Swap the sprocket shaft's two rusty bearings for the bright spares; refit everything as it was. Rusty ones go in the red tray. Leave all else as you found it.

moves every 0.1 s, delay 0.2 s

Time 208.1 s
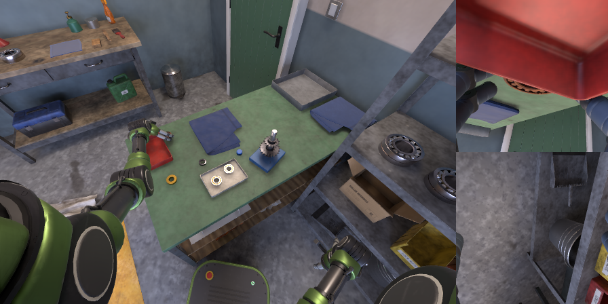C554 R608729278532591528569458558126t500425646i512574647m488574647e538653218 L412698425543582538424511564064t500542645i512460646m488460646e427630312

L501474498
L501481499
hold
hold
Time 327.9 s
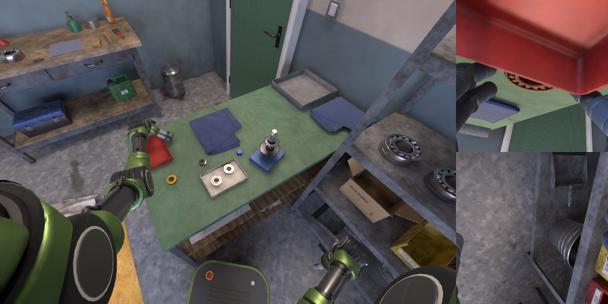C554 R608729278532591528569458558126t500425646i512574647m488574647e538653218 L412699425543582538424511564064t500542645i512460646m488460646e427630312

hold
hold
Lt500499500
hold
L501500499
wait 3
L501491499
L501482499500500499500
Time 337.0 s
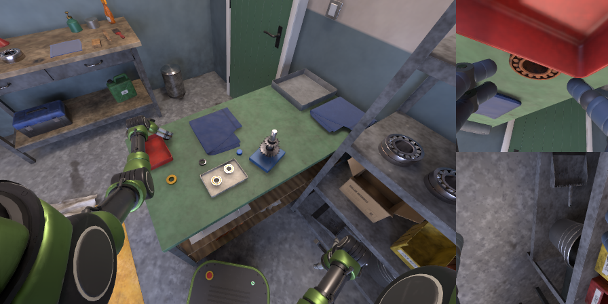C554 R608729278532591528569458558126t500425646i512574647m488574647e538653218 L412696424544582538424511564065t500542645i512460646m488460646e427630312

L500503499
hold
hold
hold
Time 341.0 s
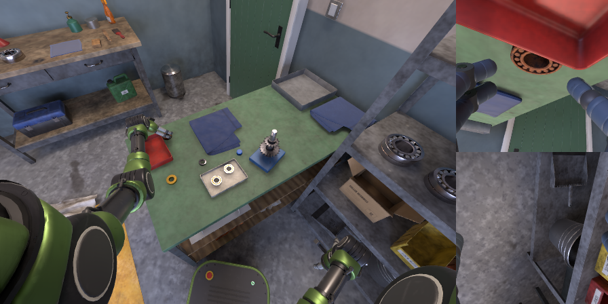C554 R608729278532591528569458558126t500425646i512574647m488574647e538653218 L412694425543582538424511564065t500542645i512460646m488460646e427630311

hold
hold
L501500499
hold
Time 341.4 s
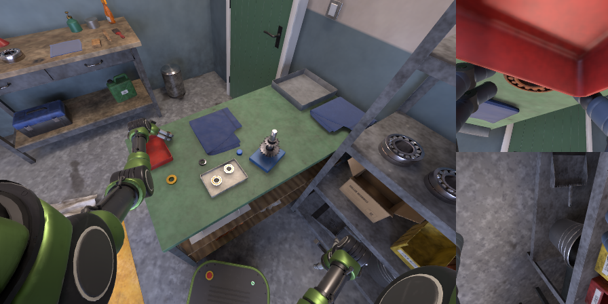C554 R608729278532591528569458558126t500425646i512574647m488574647e538653218 L412699425543582538424511564065t500542645i512460646m488460646e427629312

hold
hold
Lt500499500
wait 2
L501491498
L501482498
L501475499
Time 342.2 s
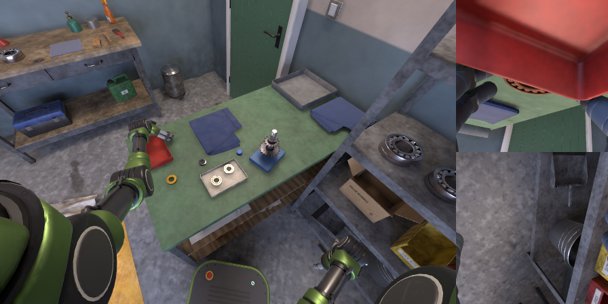C554 R608729278532591528569458558126t500425646i512574647m488574647e538653218 L412698425543582538424511564064t500541645i512460646m488460646e427630312

L501475499
L501481499
hold
hold
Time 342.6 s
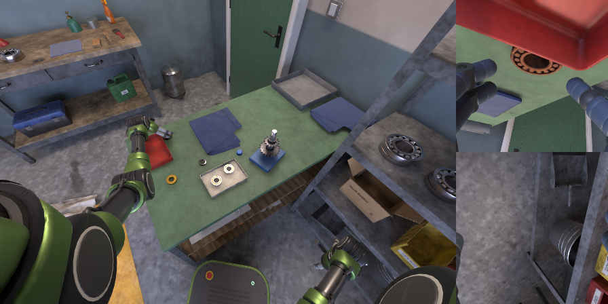C554 R608729278532591528569458558126t500425646i512574647m488574647e538653218 L412691425543582538424510564064t500541645i512460646m488460646e428631310

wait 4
L500498499
hold
hold
L499505499
L499512498
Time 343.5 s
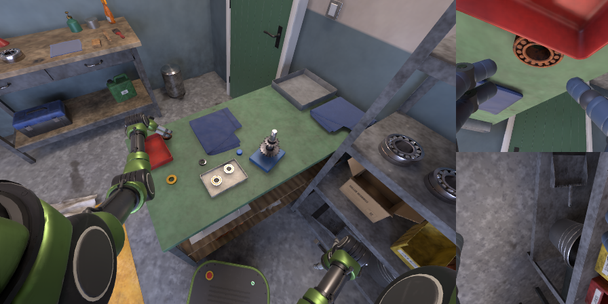C554 R608729278532591528569458558126t500425646i512574647m488574647e538653218 L412690425543582538424511564064t500541645i512460646m488460646e428632310

L499518498
L500519498
L500516499
L501512499
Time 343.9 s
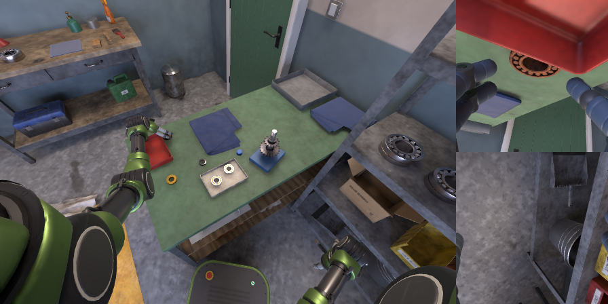C554 R608729278532591528569458558126t500425646i512574647m488574647e538653218 L412696424543582538424511564064t500541645i512460646m488460646e427631311

L501507499
hold
hold
hold
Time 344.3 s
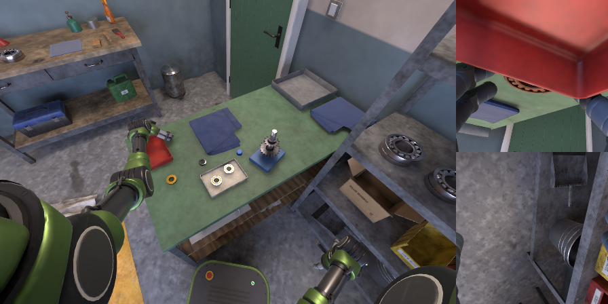C554 R608729278532591528569458558126t500425646i512574647m488574647e538653218 L412699425543582538424511564064t500541645i512460646m488460646e427630312

L500490498
L500481498
L500475498
L501476499
L501482499
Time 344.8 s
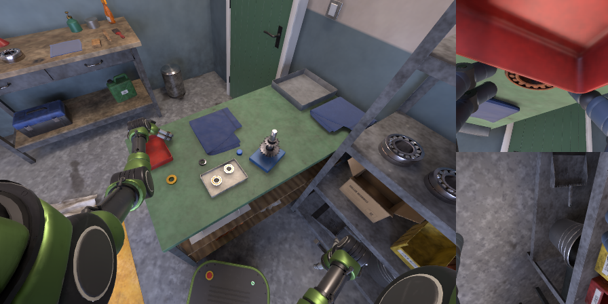C554 R608729278532591528569458558126t500425646i512574647m488574647e538653217 L412696424543582538424511564064t500541645i512460646m488460646e427631311

hold
hold
hold
hold
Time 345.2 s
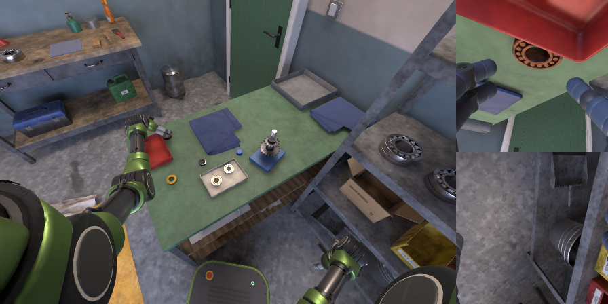C554 R608729278532591528569458558126t500425646i512574647m488574647e538653218 L412690424543582538424511564064t500541645i512460646m488460646e428632310

L501505500
L501512500
L501517500
L501518499
L501516499
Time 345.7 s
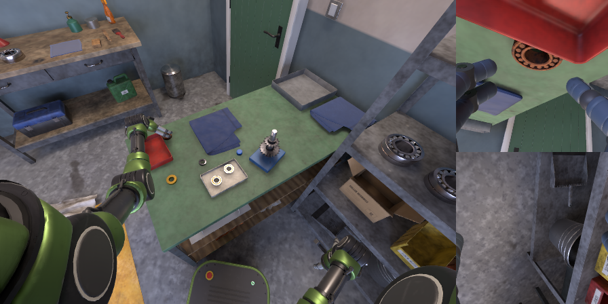C554 R608729278532591528569458558126t500425646i512574647m488574647e538653218 L412693425543582538424511564064t500541645i512460646m488460646e427631311

L501513499
hold
L500503499
hold
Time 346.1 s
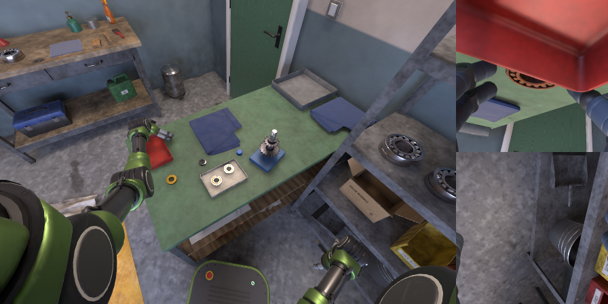C554 R608729278532591528569458558126t500425646i512574647m488574647e538653218 L413699425543582538424511564064t500541645i512460646m488460646e427630312

hold
Lt500501500
hold
L501494499
L501486499
L501478499
